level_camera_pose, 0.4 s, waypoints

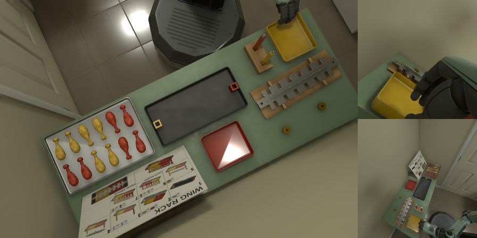R 379 1120 526, 19 91 -37, 41 -42 -81, 26, tips 20 32 149, 27 77 150, 5 78 150, -16 78 145. Base. Camera 2028, -1 99 12, 100 1 0
R595780382519591463541458419026t500500500i500500500m500500500r500500500 B500500500

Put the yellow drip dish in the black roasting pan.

R595787381519591463540458419011t500508500i500490500m500492500r500492500
